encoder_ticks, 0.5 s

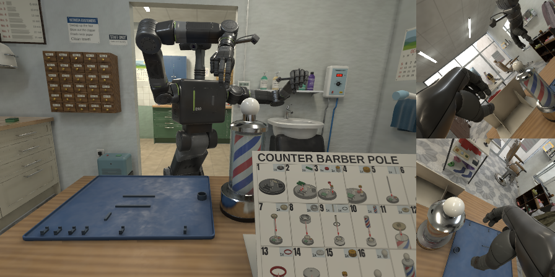R joints 135 22 -106 93 -86 100 -79, 476 -114 429, -1 -2 -100, 77 -64 1, 75, tips 15 2 124, 24 92 126, 6 91 125, -10 40 66, -21 39 60. L joints 47 83 -23 113 134 -39 -41, 442 269 426, 48 -51 -71, -39 60 -70, 16, tips 15 -31 124, 21 -62 125, 4 -62 126, -12 -62 122, -28 -65 109. Torso joints 314. Base. Camera 1103 -502 397, -87 45 -22, 45 89 2
3589,2293,838,3101,1069,3190,1148,75,15,2,124,24,92,126,6,91,125,-10,40,66,-21,39,60,2582,2998,1790,3329,3570,1601,1580,16,15,-31,124,21,-62,125,4,-62,126,-12,-62,122,-28,-65,109,314,0,0,2048

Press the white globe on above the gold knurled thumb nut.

done
